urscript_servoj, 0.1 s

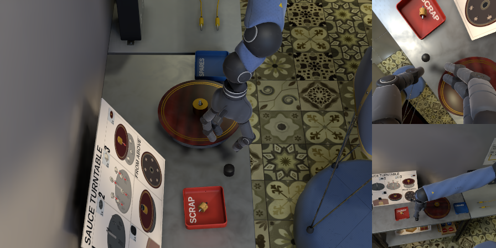R joints 135 -6 -111 106 -52 32 -124, 565 274 111, 7 4 -100, 86 -51 4, 46, tips 0 -35 176, 15 34 178, -15 33 178. Torso joints 451. Base. Camera 555 1321 1422, 7 -64 -77, -99 -10 -1
servoj([2.3589, -0.1018, -1.9320, 1.8456, -0.9052, 0.5527, -2.1584])
rq_move(178)
set_thumb([0.000, -0.035, 0.176])
set_index([0.015, 0.034, 0.178])
set_middle([-0.015, 0.033, 0.178])
set_torso([0.451])
set_base([0.000, 0.000, 0.0000])

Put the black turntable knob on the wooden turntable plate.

servoj([2.3302, -0.1709, -1.9465, 1.7958, -0.8840, 0.5891, -2.2413])
set_middle([-0.015, 0.034, 0.178])
set_base([0.000, 0.000, 0.0001])
